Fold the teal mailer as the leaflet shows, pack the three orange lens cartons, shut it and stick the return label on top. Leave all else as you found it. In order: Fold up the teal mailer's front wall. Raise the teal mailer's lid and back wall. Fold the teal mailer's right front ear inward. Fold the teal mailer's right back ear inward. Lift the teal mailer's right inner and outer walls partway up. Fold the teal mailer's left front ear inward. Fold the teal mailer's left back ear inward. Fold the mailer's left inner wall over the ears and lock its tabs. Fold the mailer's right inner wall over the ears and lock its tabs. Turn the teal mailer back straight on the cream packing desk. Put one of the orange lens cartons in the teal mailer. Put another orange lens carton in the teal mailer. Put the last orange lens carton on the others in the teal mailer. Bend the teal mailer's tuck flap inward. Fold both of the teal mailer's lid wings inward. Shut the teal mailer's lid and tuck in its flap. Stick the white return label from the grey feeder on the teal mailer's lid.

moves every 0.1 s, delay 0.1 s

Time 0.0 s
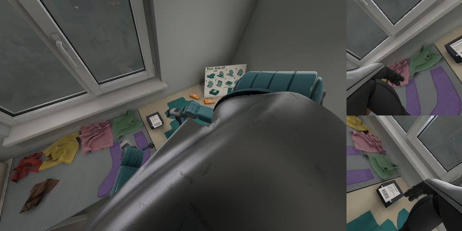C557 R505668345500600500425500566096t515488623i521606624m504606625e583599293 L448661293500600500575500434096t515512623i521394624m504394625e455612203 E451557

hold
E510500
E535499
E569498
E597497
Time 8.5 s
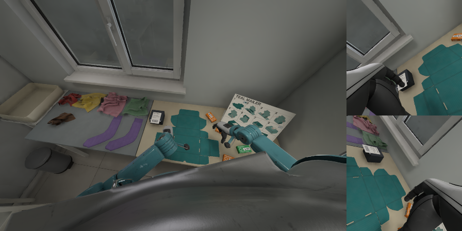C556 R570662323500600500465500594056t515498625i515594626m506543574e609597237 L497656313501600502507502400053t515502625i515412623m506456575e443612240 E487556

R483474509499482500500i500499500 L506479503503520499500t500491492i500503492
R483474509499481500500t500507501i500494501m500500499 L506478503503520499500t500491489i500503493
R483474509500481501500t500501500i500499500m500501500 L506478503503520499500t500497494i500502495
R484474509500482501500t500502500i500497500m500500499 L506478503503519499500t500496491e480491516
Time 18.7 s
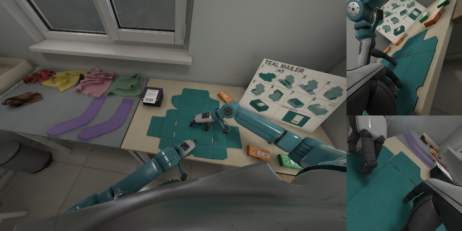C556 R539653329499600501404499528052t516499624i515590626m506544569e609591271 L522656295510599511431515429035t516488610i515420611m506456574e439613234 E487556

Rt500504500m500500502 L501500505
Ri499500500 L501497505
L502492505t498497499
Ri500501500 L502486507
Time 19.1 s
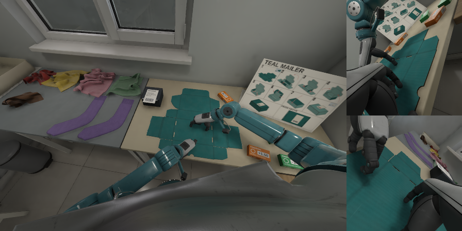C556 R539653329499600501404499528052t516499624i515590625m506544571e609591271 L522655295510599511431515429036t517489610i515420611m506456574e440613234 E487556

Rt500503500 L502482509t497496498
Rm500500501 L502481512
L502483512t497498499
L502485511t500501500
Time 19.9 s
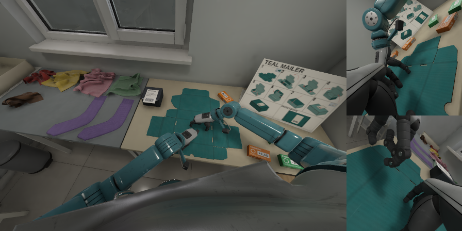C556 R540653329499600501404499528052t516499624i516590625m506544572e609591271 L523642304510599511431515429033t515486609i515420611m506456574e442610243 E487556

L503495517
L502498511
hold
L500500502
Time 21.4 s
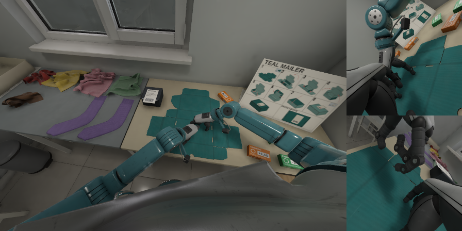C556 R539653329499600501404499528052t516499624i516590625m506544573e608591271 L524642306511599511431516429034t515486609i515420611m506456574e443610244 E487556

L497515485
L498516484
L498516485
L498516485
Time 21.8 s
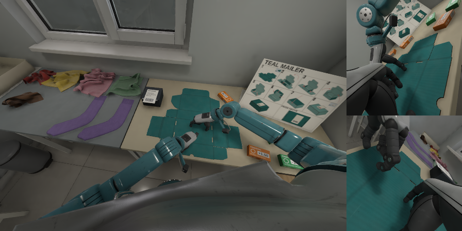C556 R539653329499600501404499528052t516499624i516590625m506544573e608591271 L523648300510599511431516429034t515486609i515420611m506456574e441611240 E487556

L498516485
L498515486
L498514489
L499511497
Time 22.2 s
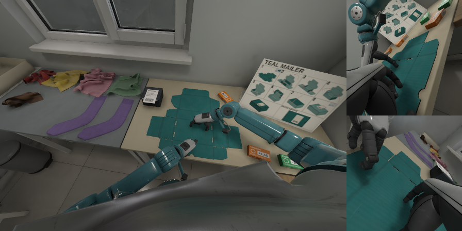C556 R539653329499600501404499528052t516499624i516590625m506544573e608591271 L522654294511599512431516429034t515486609i515420611m506456574e439613234 E487556

L500507503
L502503508
L502502508
hold
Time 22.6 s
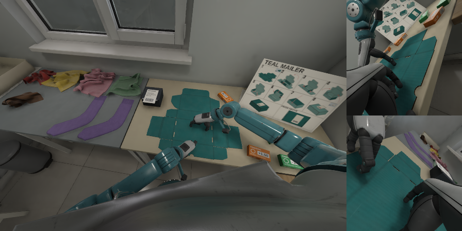C556 R539653329499600501404499528052t516499624i516590625m506544573e608591271 L522656295510599511431515429034t515487609i515420611m506456574e439613234 E487556

Lt500500501
hold
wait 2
L501501505t499499500
L501501507
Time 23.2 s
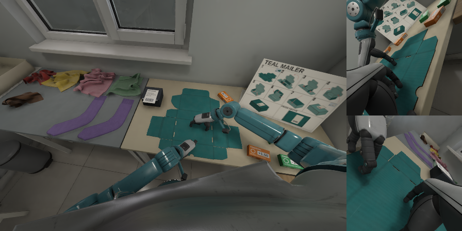C556 R540653329499600501404499528052t516499624i516590625m506544573e609591271 L522656295510599511431515429035t516488610i515420611m506456574e439613234 E487556

L501497507
L501493507
L502487508
L502482510t497496499
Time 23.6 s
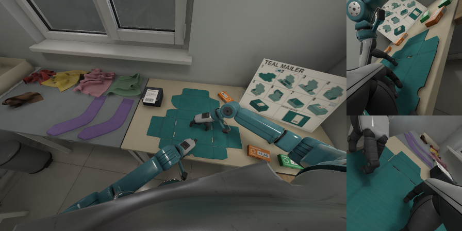C556 R540653329499600501404499528052t516499624i516590625m506544573e609592271 L522654296510599511431515429037t518489611i515420611m506456574e440613235 E487556

L502481512t496496498
L502482513t496496498
L502484512t499500500
L502485513t501501500
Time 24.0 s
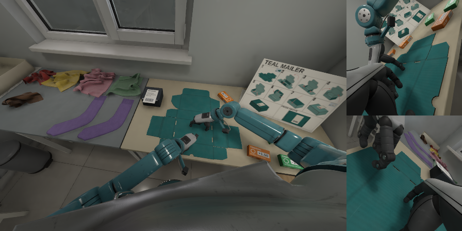C556 R539653329499600501404499528052t516500624i516591625m506544573e608591271 L523646300510599512431516429033t514485609i515420611m506456574e441611239 E487556

L503487515
L503489516
L502493517
L502495516
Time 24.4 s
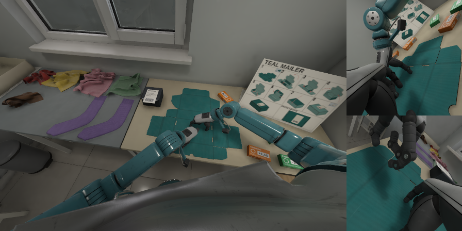C556 R539653329499600501404499528052t516500624i516591625m506544573e608591271 L524641306510599511431515429033t515486609i515420611m506456574e443609245 E487556

L502498511
L501500505
hold
hold
hold
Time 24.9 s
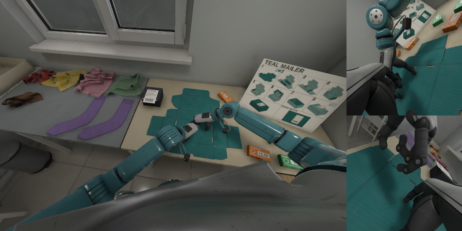C556 R540653329499600501404499528052t516500624i516591625m506544573e608591271 L524640309510599511431516429033t515486609i515420611m506456574e443609247 E487556

R502511496 L497503491502502498500
R501508494 L493504480504505495500
R499507490 L489506469506507492500
R496507486 L488507462508508491500
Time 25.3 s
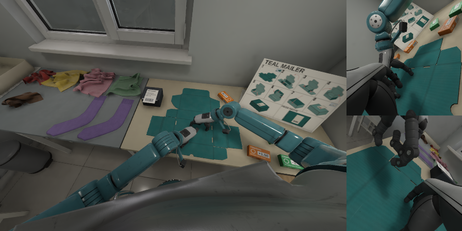C556 R539653327500600501404500528052t513500624i514592625m506544573e609591269 L522641301518597516428524434033t515486609i515420611m506456574e436611239 E487556

R495506483t502502500 L487509459509509490500
R495506483t503504500i501497500m500500499 L487511460509510489500
R497506489t503506501i501495501m500500498 L490518469508509488500
Rt503505501i501496501m500500497 L494524479508507488500
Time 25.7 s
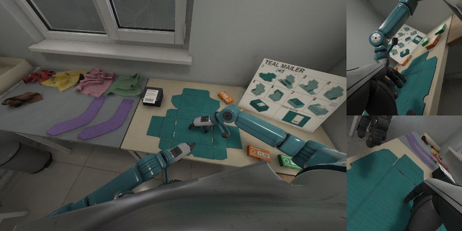C556 R537653323500600502404499528052t512501624i514591625m506544572e610592267 L518646286535590525426543448033t515486609i515420611m506456574e421611225 E487556

Rt503504501i501498501 L496523487506506490500
Rt504503500 L497517492504504493500
Rt504504500 L499510497502502496500
Rt504506500i502496500m500500499
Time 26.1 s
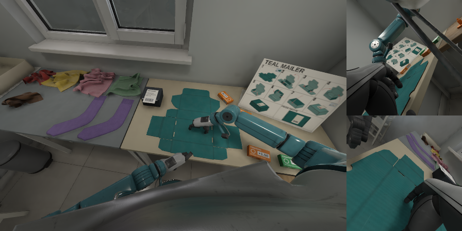C556 R537653323500600502404499528051t512501624i513591626m506544570e610592267 L517653282546584528428554456033t515486609i515420611m506456574e416609223 E487556

Rt503504501i502497500
Rt503503501i502498500
hold
Rt503502501i501499501m500500501
Ri501500500
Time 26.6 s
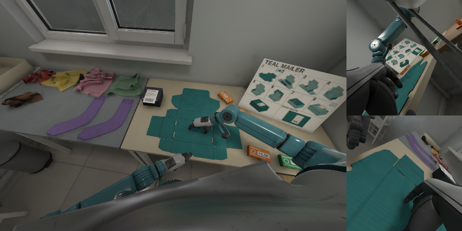C556 R537653323500600502404499528051t512501624i514591625m506544570e610592267 L517653282546584528428554456033t515486609i515420611m506456574e416609223 E487556

Rm500500502 L500499500
Rt503502500i501500500
hold
Rt503501500
Rm500500501
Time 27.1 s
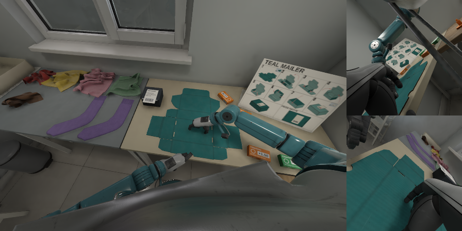C556 R537653323500600501404499528051t512501624i514591625m506544572e610592267 L517653282546584528428554456033t515486609i515420611m506456574e416609223 E487556

Ri501500500
R501504499 L501500502499499501500
R503500502 L503500505497497504500
R505498509499501500500m500500501 L506499508495495507500
R508499517 L507498511492493510500
R507502516t500499500i500501500m500500502 L508498513490491512500
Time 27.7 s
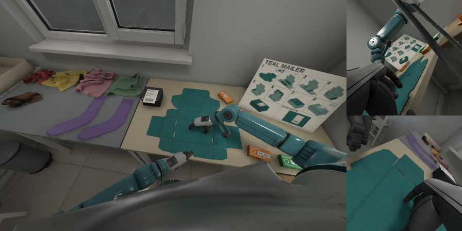C556 R539652325500600500404500529050t515502624i515591625m506544573e609591269 L518653284539589526427546450033t515486609i515420611m506456574e422612223 E487556

R504506509 L508498514490491513500
R501506503 L505499508494494509500
R500500499 L498501497502502497500
Rt498500500
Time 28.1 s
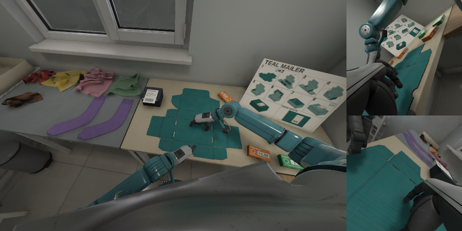C556 R540653329500600500404500529051t517501624i515592625m506544574e608591271 L520652288524595519427530438033t515486609i515420611m506456574e431613224 E487556

hold
hold
hold
R500504501 L503499504497497504500
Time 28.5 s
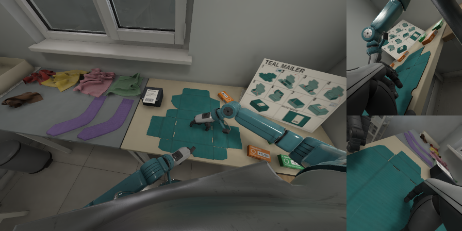C556 R540653328500600500404500529052t515501624i515592625m506544574e609591270 L519652287529593521427536442033t515486609i515420611m506456574e427613223 E487556

R501508501 L505499508494495508500
R502512501499500500500t500501500 L507499511492493510500
R502515500 L507501513492492511500
R502516499t499503500 L506506512494494508500
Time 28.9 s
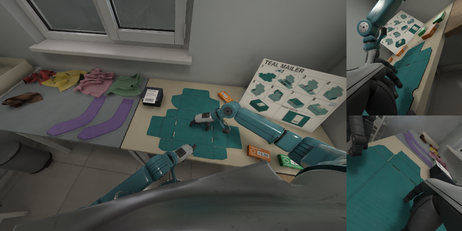C556 R540653329499600500404499529053t516499624i516591625m506544574e608591271 L521652289520597516428525435033t515486609i515420611m506456574e434614226 E487556

R503516499i499502501 L503510510497497504500
Rt499505501 L501509509
Rt498505501i499503500 L501505508
Rt498505501 L501503508
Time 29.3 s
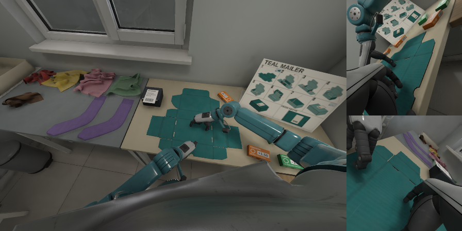C556 R540653329498600500404498529053t516499624i516591626m506544574e608591271 L522655293511599512430516430033t515486609i515420611m506456574e441614229 E487556

Rt498506501 L501502507
Ri499504500 L501501505
Rt497506501
Rt497507500i498504499 L501500503
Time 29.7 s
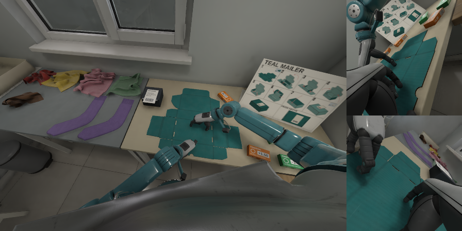C556 R540653329499600500404499529053t516500624i516591626m506544574e608591271 L522656295512599512430516430034t516487609i515420611m506456574e442614231 E487556

hold
Lt499499500
Rt497507501i498504499 L501500504
Rt497508501i498504499 L501501506
L501501506
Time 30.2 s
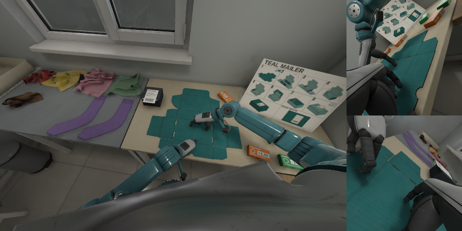C556 R540653329499600500404499529053t515500624i515592625m506544574e608591272 L523656296512599511430516430035t517488610i515420611m506456574e442614231 E487556

Rt497508501 L501501506
L501501505t498497499
Rt497508501i499504500 L501501505500500500500t497497499
Lt497496499
Rt497509501
L501501506
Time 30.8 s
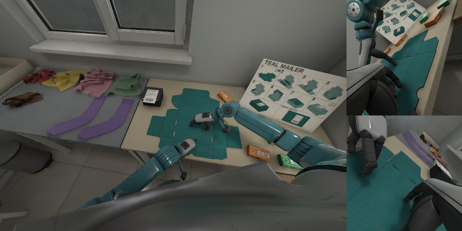C556 R540653329499600500404499529052t515500625i515592625m506544574e608591272 L522656296511599511430516430036t517489610i515420611m506456574e442614231 E487556

Rt497509500 L502500507t496495498
L502499507
L502498505
hold
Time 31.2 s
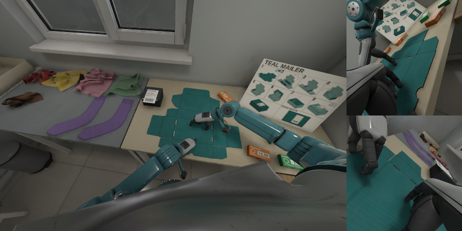C556 R540653330500600500404500529053t515501624i514595625m506544574e608591272 L523656297511599511430516430035t516488610i515420611m506456574e442613232 E487556

Ri501500500
Lt497495498
Ri501499501
Rt498509501
Ri501498501 L502498505
Ri502498500 L502496505
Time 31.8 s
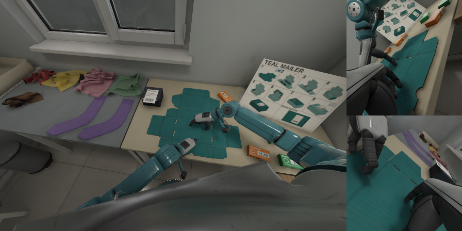C556 R540653330500600500404500529053t514501624i514595626m506544574e608591272 L523655297511599511431516430034t516487610i515420611m506456574e442613232 E487556

Ri502498500 L502495505
Rt499509501i502497500 L502495505
L502495505t497495497
Ri502496501 L502495505
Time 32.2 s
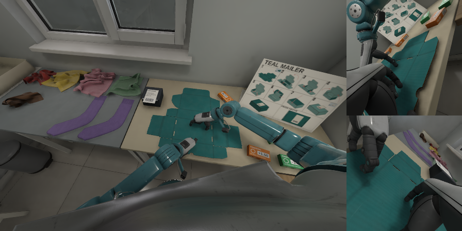C556 R540653330500600500404500530054t515500624i515594625m506544574e608592272 L523654297511599511431516430034t516487609i515420611m506456574e442613232 E487556

Rt499510501 L502495505
Rt498511501i502496501 Lt498495498
Ri502495501
hold
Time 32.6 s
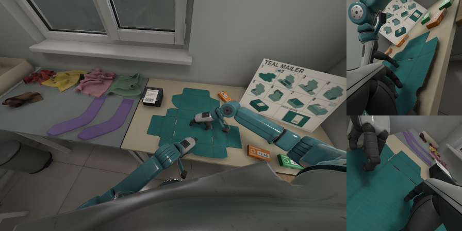C556 R540653330500600500405500530053t515500624i515594625m506544574e608591272 L523653297511599511431516430034t516487609i515420611m506456574e442613232 E487556

Rt498511500
Ri502494501 L502498505t499495498
L502493506
Rt498512500 L501488508500501500500
Ri502493501 L502484511
L503482513t498495498
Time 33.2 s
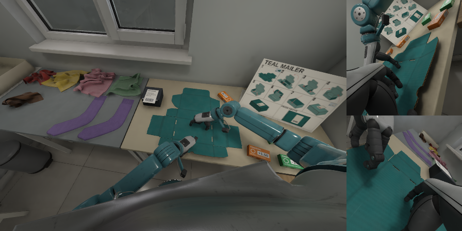C556 R540653330500600501405499530054t515500624i515594625m506544574e608591271 L522650298511599511430515430034t518487609i515420611m506456574e442613234 E487556

Rt498513501i502492501 L504481516
L504483517
L504485519
Ri502491501 L504488519t497496499
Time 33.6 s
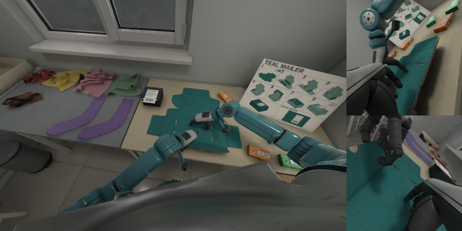C556 R540653330500600501405499530054t515500624i515594625m506544574e608592271 L523643303511599511430516430033t518486608i515420611m506456574e444612239 E487556

Rt498514501 L504492520
L504495519t498497500
Ri502491501 L502498513
Rt498515501i502490501 Lt498498501
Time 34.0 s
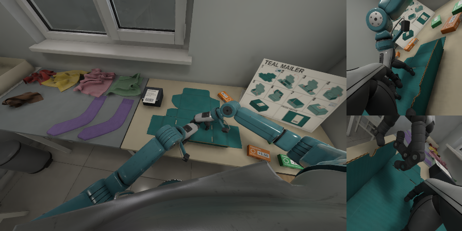C556 R540653330500600500405500530054t515500624i515594625m506544574e608592271 L524640309511599511430516430032t517485608i515420611m506456574e446610244 E487556

hold
Lt498499501
Ri502489502
Rt498516501 L498499501
L493492498t498499501
Ri502488501 L489494489
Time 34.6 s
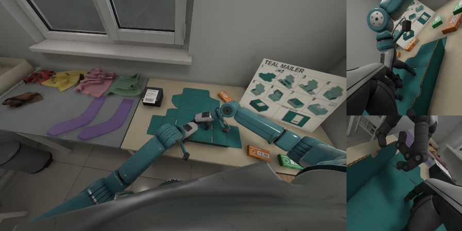C556 R540653330499600500405499530053t515500624i515594626m506544574e608591271 L524639309511599511430516430033t516486609i515420611m506456574e445610244 E487556

L490505477t499500500
L493519471t500502500
Rt497517500 L495529475
Ri501488500 L498531484
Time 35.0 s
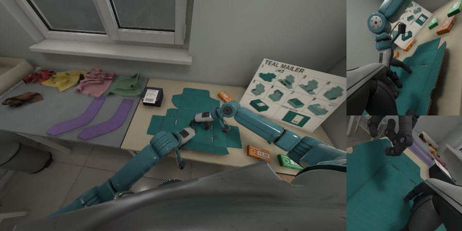C556 R540653330499600500405499530053t515500624i515593626m506544574e608592271 L520642299511599511430516430033t515486610i515420611m506456574e440613234 E487556

Rt497518500 L500526495
L501515507
Rt498518500i502488501 L502504515
L503493521500499499500
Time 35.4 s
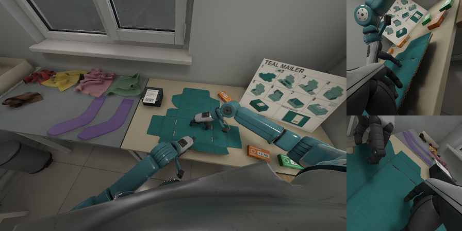C556 R540653330500600500405500530053t515500624i515593625m506544574e608592271 L520651297511599511430516430034t515487610i515420611m506456574e440613232 E487556

L503485525501496499500
Rt498519500i502487501 L503482528504493497500
L502483531507490494500
L501487531510489492500
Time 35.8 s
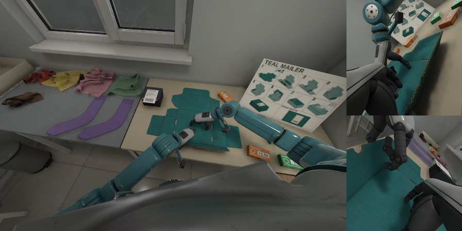C556 R540653330500600500405500530053t515500624i515593625m506544574e608591271 L521645308513598516436521426035t516488610i515420611m506456574e444612237 E487556

L501493530512488492500e510502494
L501499530512489492500t498498499e510501495
L501506530511490493500e511500498
Rt499519500i502486502 L501509525509492495500e511499501
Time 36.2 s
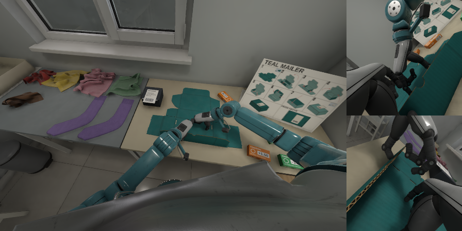C556 R540653330500600500405500530053t515500624i515593625m506544574e608591271 L521642321521592534452539422035t517488610i515420611m506456574e449612236 E487556

L502510518505494497500t498497499e510498503
Rt499519500 L501509512501496499500e507499503
Lt498498500
hold
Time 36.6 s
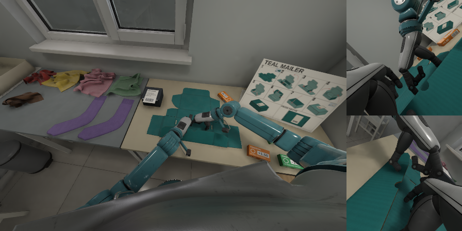C556 R540653330499600501405499530050t514502624i515592626m506544574e608592272 L522644327521589540460545421034t516487608i515420611m506456574e451612237 E487556

Rt500517500
Rt500517500 Lt498498501
Rt501516500i502488500
hold
Rt501515501 Lt498498501
hold
Rt502514501
Ri501490501 Lt497498502
